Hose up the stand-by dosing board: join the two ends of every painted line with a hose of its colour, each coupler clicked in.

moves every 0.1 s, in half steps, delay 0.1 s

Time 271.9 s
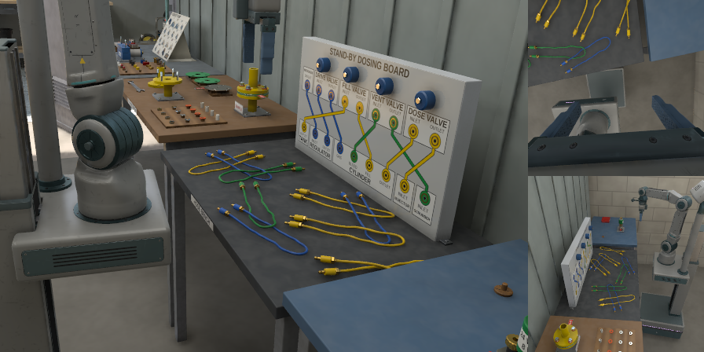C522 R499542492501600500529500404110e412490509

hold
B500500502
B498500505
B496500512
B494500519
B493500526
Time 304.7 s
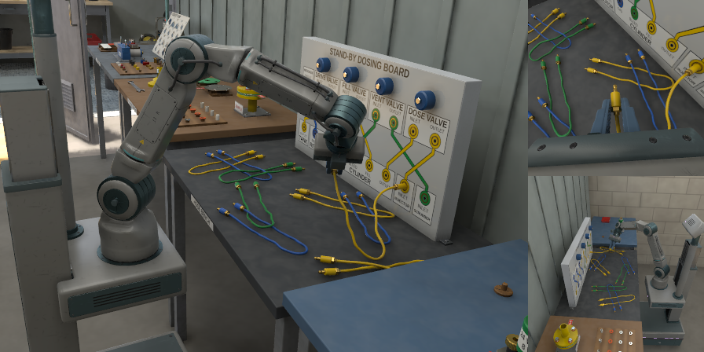C522 R550611542508576564599500487015e463546529

R556464482500540500500
R558464481500542500500
R556464482498542500500
R556462482498542500500
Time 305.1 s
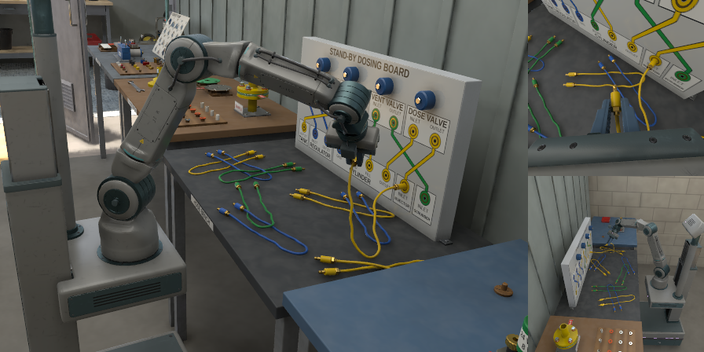C522 R561603538526576559591501459015e463546530

R556462482500542498500
R558464481500542498500
R558464481500542500500
R558464483498540500500
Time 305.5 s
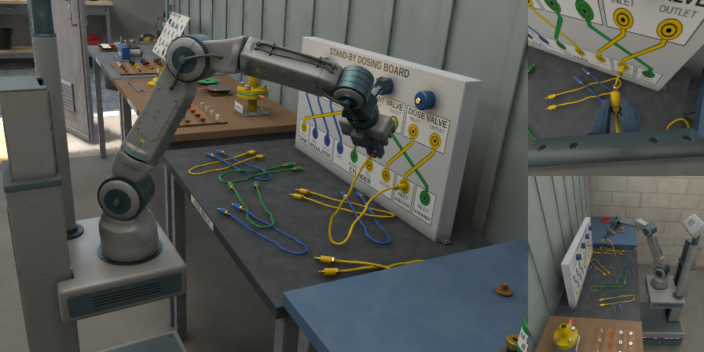C522 R572596534542576549576500435015e464546532

R561470489498540500500
R564476496500542500500
R575486510500542500500
R575494519500538498500e543526537
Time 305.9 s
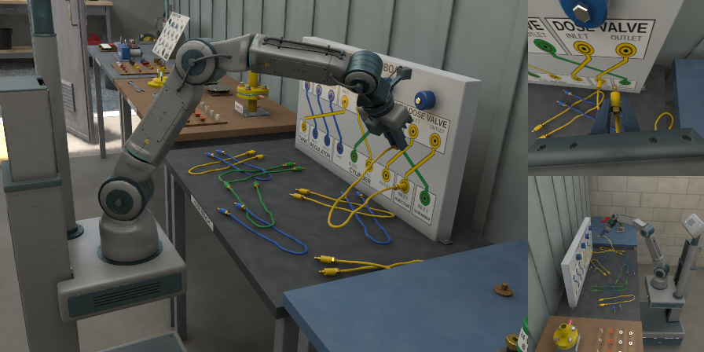C522 R585590532554577535554501416015e468548534

R552500517498524498500e532520529
R520500509
R500496498500502500500
hold
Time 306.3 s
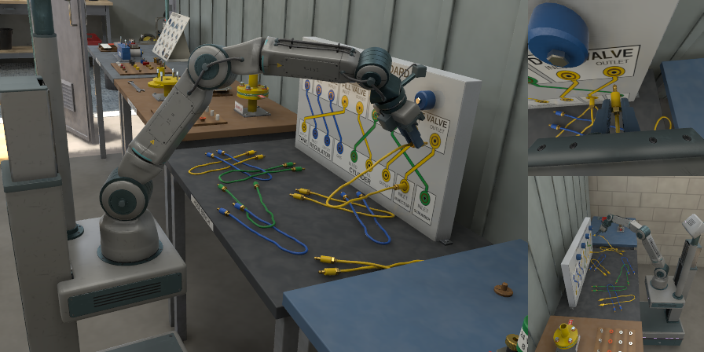C522 R593589534559577526541500409015e474551539

hold
hold
hold
hold
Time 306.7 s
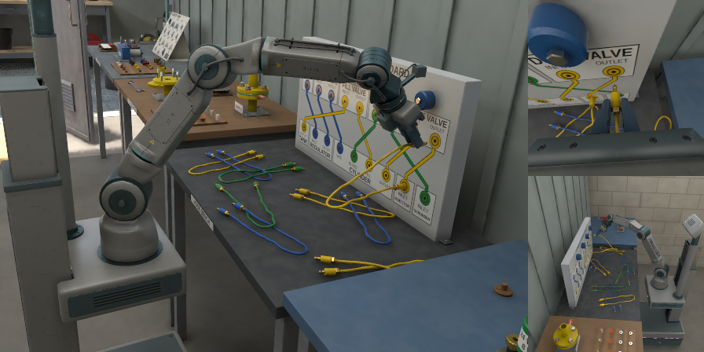C522 R593590534558577527541500409015e474552539

hold
R500500500
hold
hold
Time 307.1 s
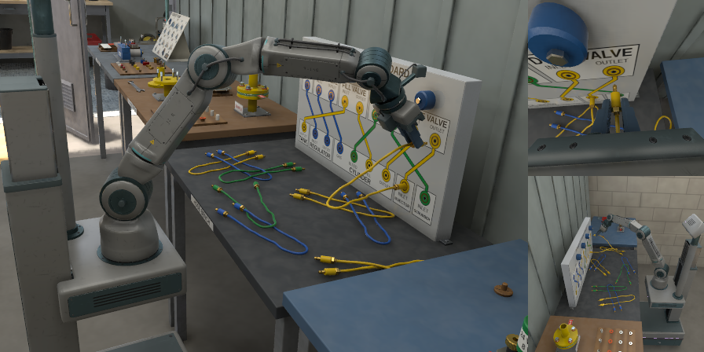C522 R593590534558577527542500409015e474552539

hold
hold
hold
hold
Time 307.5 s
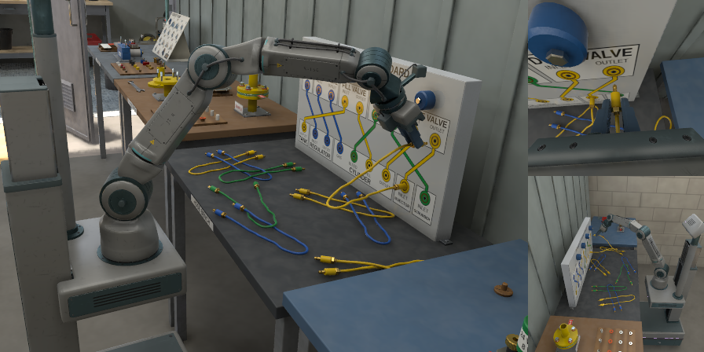C522 R593590534558577527542500409015e474552539

hold
hold
hold
hold
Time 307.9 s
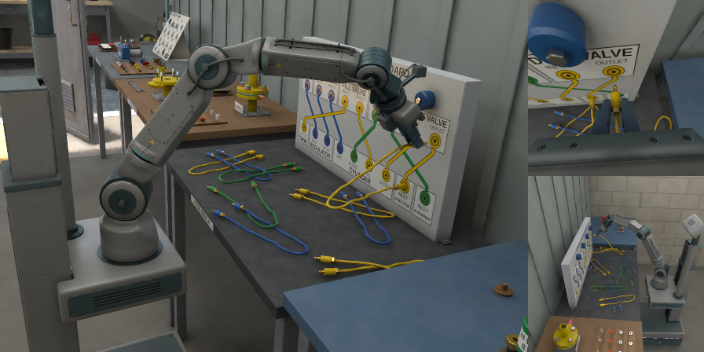C522 R593590534558577527542500409015e474552539

hold
hold
hold
hold
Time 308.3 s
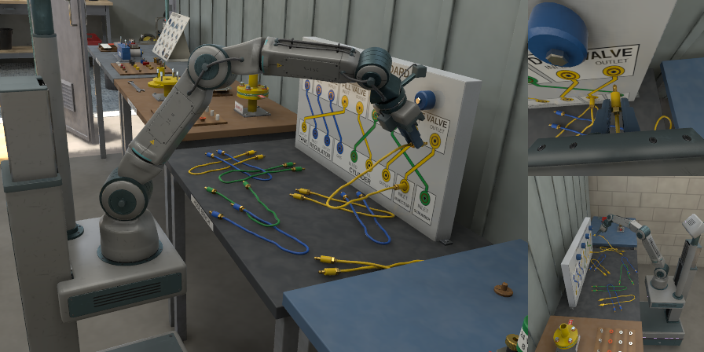C522 R593590534558577527542500409015e474552539

hold
hold
hold
hold
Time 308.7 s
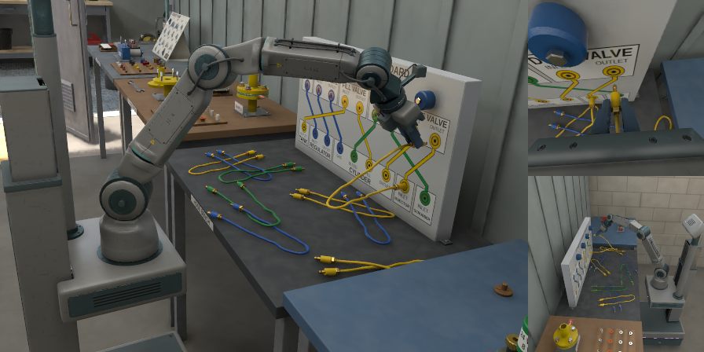C522 R593590534558577527542500409015e474552539

hold
hold
hold
hold
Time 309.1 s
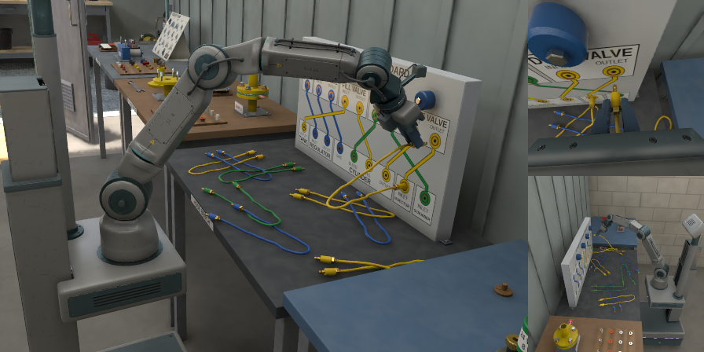C522 R593590534558577527542500409015e474552539

hold
hold
hold
hold
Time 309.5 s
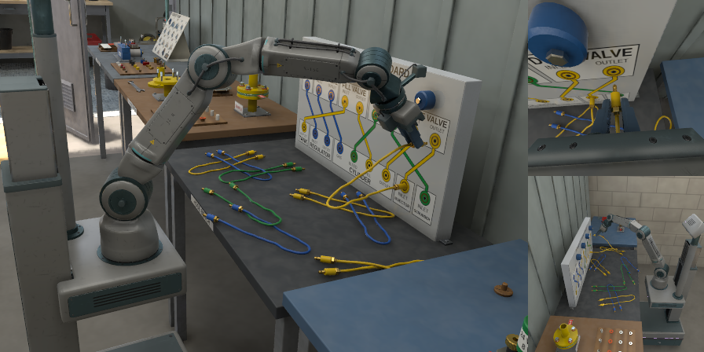C522 R593590534558577527542500409015e474552539

hold
hold
hold
hold
